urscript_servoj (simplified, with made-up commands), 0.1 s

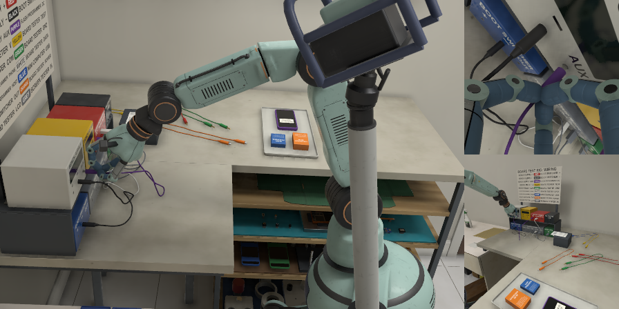R joints -22 4 99 -14 27 75, 556 201 1004, 60 19 -78, 61 -73 30, 1, tips 0 -7 133, 6 4 130, -7 7 133. Torso joints 114. Base. Camera -29 1102 1683, 24 -83 -51, -95 -31 6
servoj([-0.3858, 0.0701, 1.7363, -0.2480, 0.4656, 1.3108])
rq_move(254)
set_thumb([0.000, -0.007, 0.133])
set_index([0.006, 0.004, 0.130])
set_middle([-0.007, 0.007, 0.133])
set_torso([0.114])
set_base([0.000, 0.000, 0.0000])

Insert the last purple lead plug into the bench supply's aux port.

servoj([-0.3850, 0.0765, 1.7285, -0.2468, 0.4655, 1.3100])
rq_move(255)
set_thumb([0.000, 0.005, 0.124])
set_index([-0.004, -0.003, 0.122])
set_middle([0.007, -0.004, 0.121])
set_base([0.000, 0.000, 0.0001])
